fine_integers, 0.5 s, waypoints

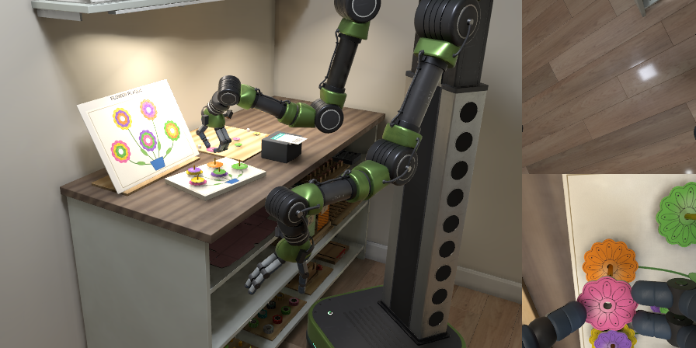R 532 -345 883, 2 -3 -100, -50 87 -4, 30, tips 0 -24 129, 12 23 131, -12 23 131. L 566 326 765, 32 -11 -94, -95 -7 -31, 126, tips 0 75 145, 12 -74 147, -12 -74 147. Base. Camera 1011 1373 1538, -33 -86 -39, -94 35 1
53187,-34524,88343,-8061,30249,-544,2954,0,-2370,12922,1152,2320,13088,-1152,2268,13086,56567,32639,76480,-21524,20356,-4711,12610,0,7518,14543,1152,-7409,14653,-1151,-7409,14653,0,0,0

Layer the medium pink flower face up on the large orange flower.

52511,-34838,85953,-8058,30252,-546,1469,0,-1963,12760,1151,1944,12981,-1151,2065,12999,56563,32640,76484,-21520,20354,-4706,12610,0,7519,14542,1151,-7410,14652,-1151,-7410,14652,-10,-3,-2
